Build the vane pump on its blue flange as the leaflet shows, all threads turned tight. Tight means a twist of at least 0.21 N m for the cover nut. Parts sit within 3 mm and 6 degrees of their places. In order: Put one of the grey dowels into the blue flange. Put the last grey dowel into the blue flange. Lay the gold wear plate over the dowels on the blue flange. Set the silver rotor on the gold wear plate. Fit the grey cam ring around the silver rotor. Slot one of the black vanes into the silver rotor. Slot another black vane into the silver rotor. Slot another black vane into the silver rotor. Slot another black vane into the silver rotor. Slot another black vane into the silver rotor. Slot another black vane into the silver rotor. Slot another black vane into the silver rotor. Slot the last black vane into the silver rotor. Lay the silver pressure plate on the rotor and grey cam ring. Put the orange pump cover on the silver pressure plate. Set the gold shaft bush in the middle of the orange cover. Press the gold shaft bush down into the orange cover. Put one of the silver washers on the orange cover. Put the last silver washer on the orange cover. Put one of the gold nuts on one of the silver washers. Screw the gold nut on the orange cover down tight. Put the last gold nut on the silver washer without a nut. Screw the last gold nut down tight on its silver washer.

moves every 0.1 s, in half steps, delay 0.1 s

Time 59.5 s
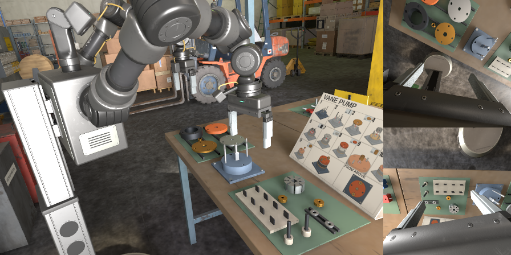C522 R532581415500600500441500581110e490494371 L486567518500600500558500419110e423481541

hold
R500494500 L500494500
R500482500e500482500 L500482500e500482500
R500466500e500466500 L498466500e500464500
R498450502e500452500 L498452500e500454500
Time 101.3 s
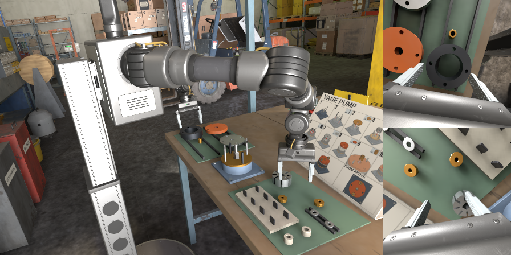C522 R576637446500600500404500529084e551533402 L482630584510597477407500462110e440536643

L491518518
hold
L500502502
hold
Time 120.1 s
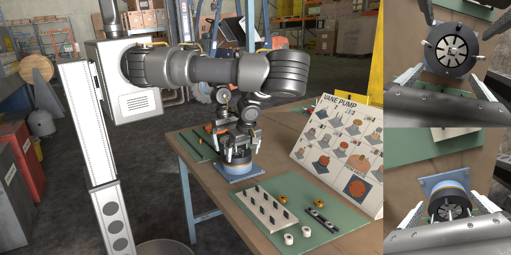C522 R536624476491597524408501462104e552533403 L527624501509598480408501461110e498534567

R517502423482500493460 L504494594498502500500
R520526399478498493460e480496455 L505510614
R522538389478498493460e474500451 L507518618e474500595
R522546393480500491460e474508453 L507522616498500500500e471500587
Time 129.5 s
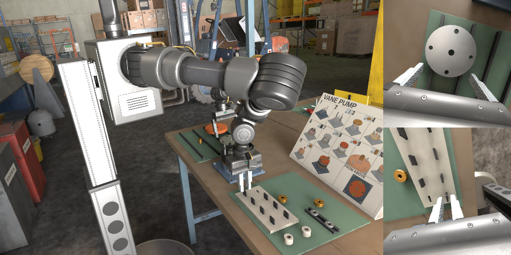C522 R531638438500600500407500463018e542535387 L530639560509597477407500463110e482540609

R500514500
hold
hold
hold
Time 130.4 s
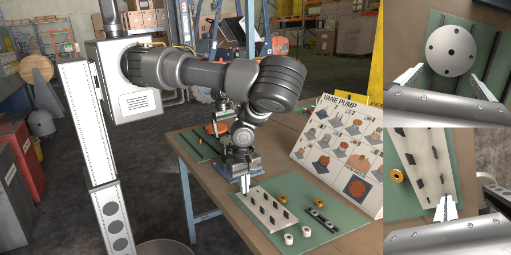C522 R531640438500600500407500462003e543537388 L530639560509597477407500463110e482540609

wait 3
R500486500
R500468502500502500500
R497446514500512500500
R497430530500526500500
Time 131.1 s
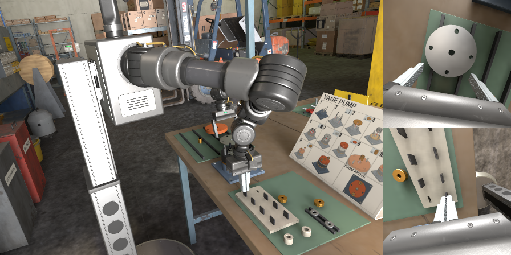C522 R531636438500600500407500464003e543534387 L530639560509597477407500463110e482540609

R496430552498534500500e538460558
R497440570498536500500e551458584
R497452584498536500500e552462602 Le500496500
R496462590500538500500e546466608 Le500496500
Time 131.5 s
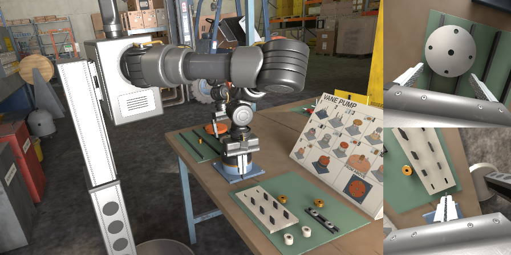C522 R531624447501600500402501483003e548528396 L530639560509597477407500463110e482540609

R492472592500538500500
R492476592500538502500
R494484590502538502500
R495490584502538500500
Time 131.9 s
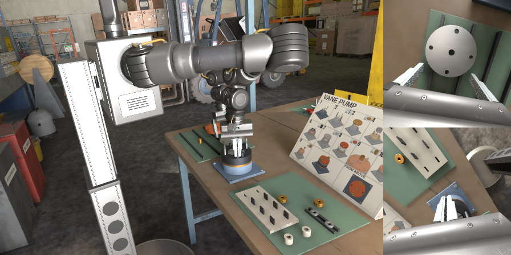C522 R530617468500600499401500512003e558521424 L530639560509597477407500463110e482539608

R495500570500538500500
R496506554500534500500
R499512530502524500500
R500512512502514500500
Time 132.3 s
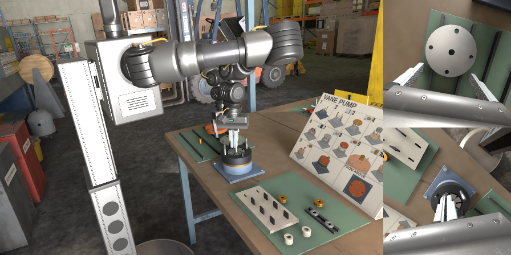C522 R529617480500600499406500534003e559521436 L530639560509597477407500463110e482539608

R500508500
R500504500
hold
hold
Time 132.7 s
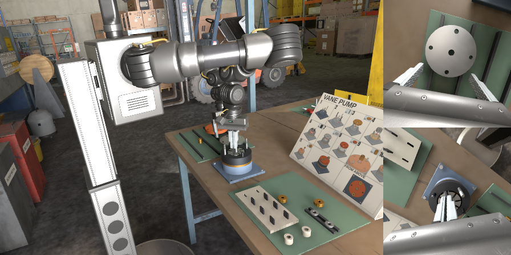C522 R529619482500600500408500540003e559523437 L530639560509597477407500463110e482539609

hold
R498504500
R498508500
R498512500
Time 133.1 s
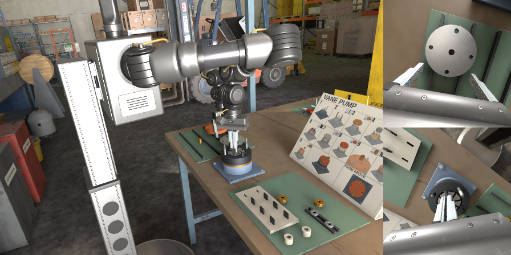C522 R529619482500600500408500539003e559523437 L530639560509597477407500463110e482539609

R498512500
hold
R500502500
R500500500e500494506
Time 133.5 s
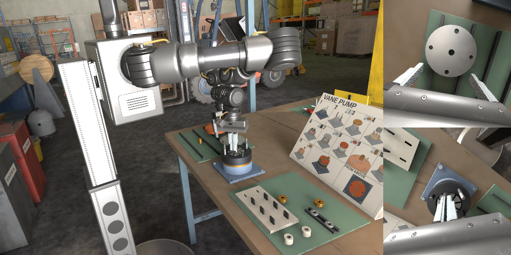C522 R528621482500600500408500539003e559525437 L530639560509597477407500463110e482539609

Re500494506
hold
hold
R500510500
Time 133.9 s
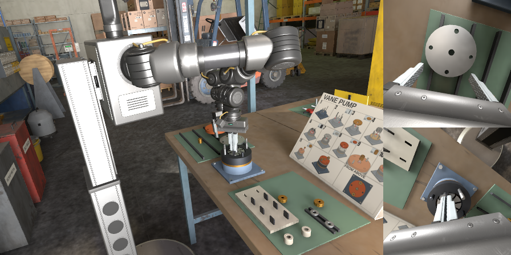C522 R528621482500600500408500539003e559525438 L530639560509597477407500463110e482539609

R500520500
R500526498500502500500
R500522500
R500514500
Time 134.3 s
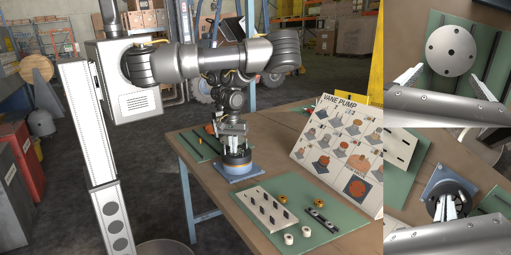C522 R528624482500600500408500540003e559527438 L530639560509597477407500463110e482539609

R498504500500500500511
hold
hold
R500500500
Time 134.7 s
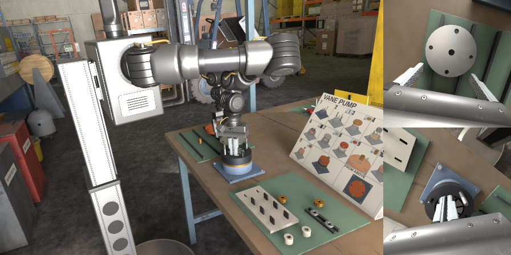C522 R528626482500600500408500540012e559529438 L530639560509597477407500463110e482539609

hold
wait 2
R500484500
R500466500
R500442500
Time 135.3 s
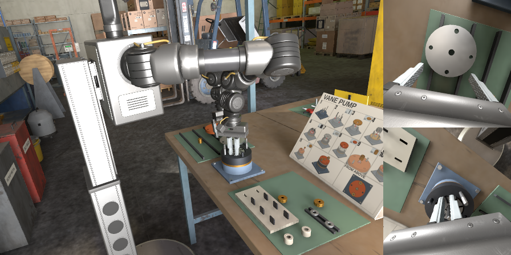C522 R528625482500600500408500540014e559528438 L530639560509597477407500463110e482539609

R498426500500498500500
R500434498500494500500e494436496
R502458490498488500500e496456488
R511486468498480500500
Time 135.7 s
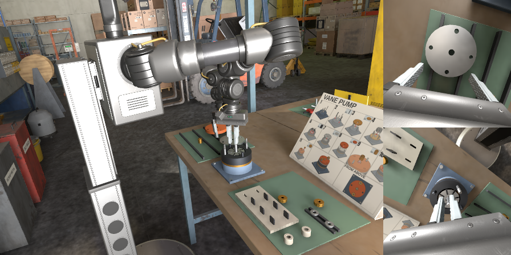C522 R529613482500600500408500539014e559517436 L530639560509597477407500463110e482539608

R522506445500470500504
R529524421500466500500
R534536409500464500500
R534542405500466500500
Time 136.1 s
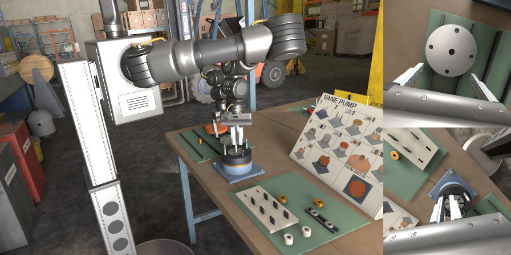C522 R532613472500600500402500521014e557518424 L530639560509597477407500463110e482539609

R536544405500466500500
R534544407500468500500e456528392 Le500502500
R534548405500468500500e454524400
R536550407500466498500
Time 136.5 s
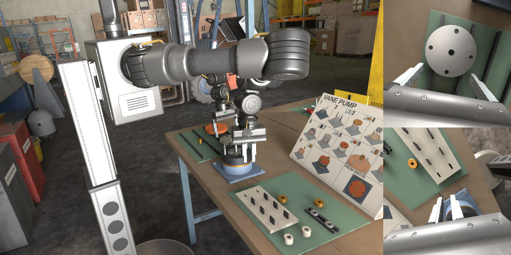C522 R539621453499600500400499498018e550525400 L530639560509597477407500463110e482539609

R533550413500464498500
R527548427500466498500
R520542443500468500500
R513532469500476500500
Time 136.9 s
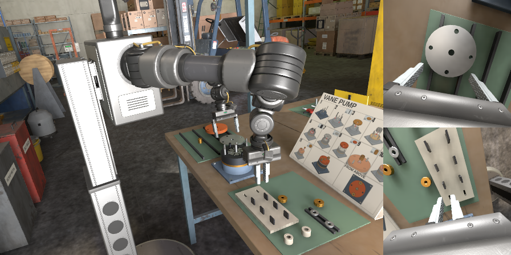C522 R547633434500600500404500472018e539531382 L530639560509597477407500463110e482539609

R506522488500486498500e492516492
R500512500e496514496
hold
hold
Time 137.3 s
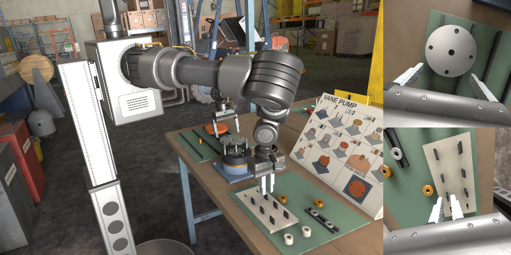C522 R548637431500600500407500463018e538533381 L530639560509597477407500463110e482539609

hold
R500500500
R500502500
R500508500
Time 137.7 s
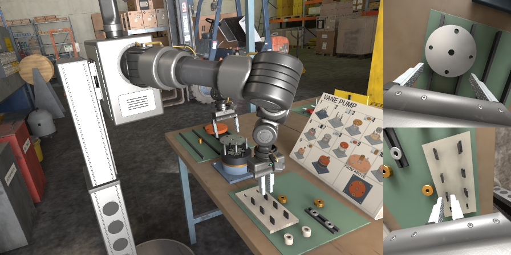C522 R548637431500600500407501463018e538533381 L530639560509597477407500463110e482539609

R498512500500498500500
R498514500
R500512500
hold
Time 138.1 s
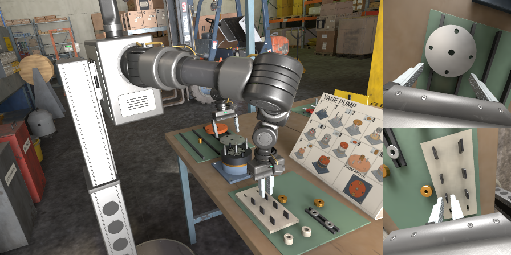C522 R547640431500600500407500462018e539534382 L530639560509597477407500463110e482539609

hold
hold
R500500502500500500482
hold
R500500500
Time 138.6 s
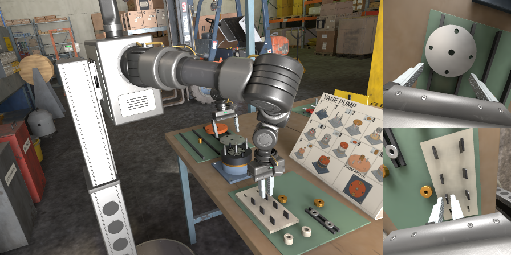C522 R548640431500600500407500462018e539535382 L530639560509597477407500463110e482539609

hold
hold
hold
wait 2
R498484500
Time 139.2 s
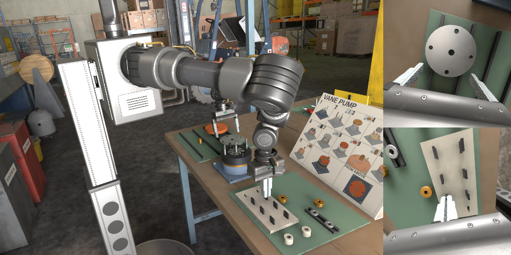C522 R548640431500600500407500462003e539535382 L530639560509597477407500463110e482539609

R498466504500498500500
R497442516500488500500
R495424534500478500500
R490422558498470500500
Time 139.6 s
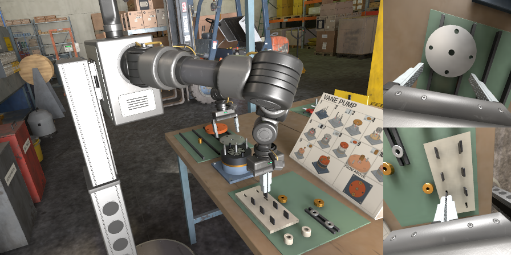C522 R547634432501600500408501460003e538532381 L530639560509597477407500463110e482539609

R487432580498466502500
R484444597498464502500e559466588 Le500498500
R484454603500466500500e556468600
R480464603500466500500e552474608
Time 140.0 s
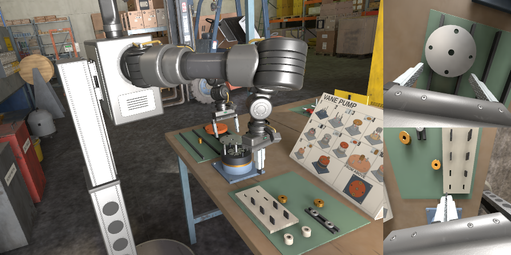C522 R545620447500600500420500440003e546526392 L530639560509597477407500463110e482539609

R480470605500466500500e545478616
R480478607500464502500e539480622
R480486605500464502500e531474619
R482492597502464500500e520468613
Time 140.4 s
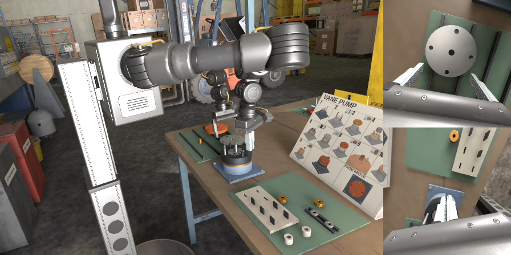C522 R541614468500600499437500423003e556521415 L530639560509597477407500463110e482539609

R487500584502466500500
R490512552500472500500
R495518526500480500500
R498528506
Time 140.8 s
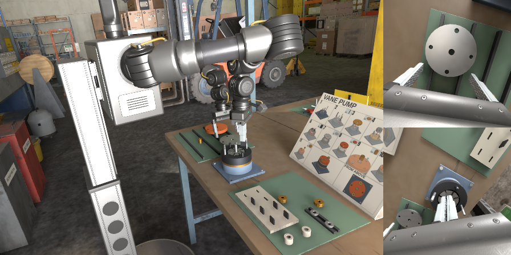C522 R538613485500600499457499410003e559518435 L530639560509597477407500463110e482539609

R500530500
R500522498
R500508500
hold
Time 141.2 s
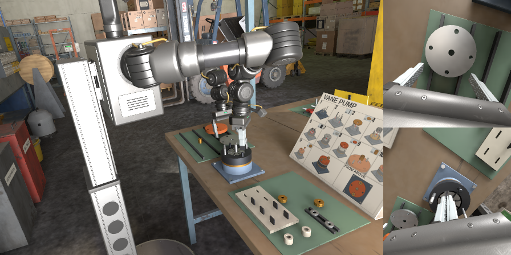C522 R538619486500600499460500408003e559522437 L530639560509597477407500463110e482539609

hold
hold
R500504500
R500508500
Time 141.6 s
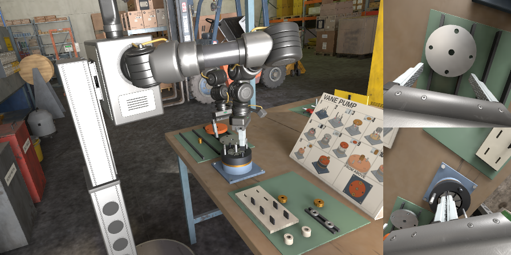C522 R538619486500600500460500408003e559522437 L530639560509597477407500463110e482539609

R498512500
R498512500
hold
R500502500
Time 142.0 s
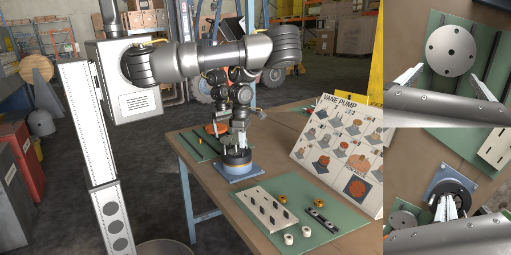C522 R538621486500600500460500408003e559524437 L530639560509597477407500463110e482539609

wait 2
R500508500
R500518500
R500524500
R500524500
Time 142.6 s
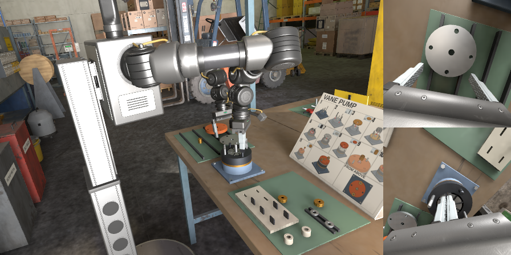C522 R538623486500600500460500408003e559525437 L530639560509597477407500463110e482539609

R500514500
R500506500500502500511
hold
hold
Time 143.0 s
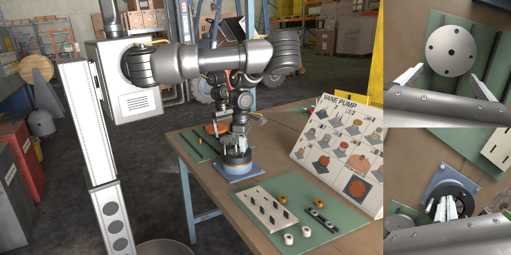C522 R538626486500600499460500408003e559528438 L530639560509597477407500463110e482539609

hold
hold
hold
R498484500
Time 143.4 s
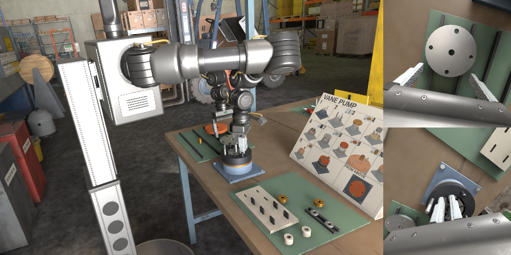C522 R538626486500600500460500409014e559528438 L530639560509597477407500463110e482539609

R498470500
R500464498502504500500e498466494
R498468490500508500500e498472488
R499476468500518500500e498482462
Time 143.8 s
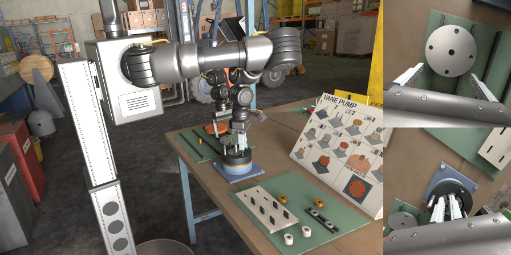C522 R538622486500600500459500409014e559524437 L530639560509597477407500463110e482539609

R498488440500528500504e495490436
R498498412500534500500
R496504396500536500500
R494512390500534500500
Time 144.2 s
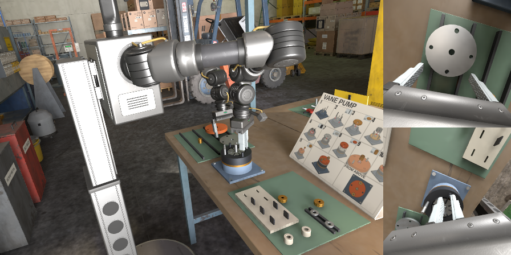C522 R537619472500600500441500419018e557522419 L530639560509597477407500463110e482539608

R496516392500532500500
R496520392500532500500
R496524394500532500500
R494532396498532500500
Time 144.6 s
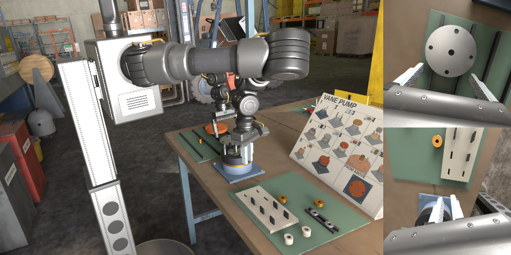C522 R537622450500600501424501435018e547526394 L530639560509597477407500463110e482539608

R496538398498534500500
R496546410500534500500
R499552426500532500500
R498548456500524500500
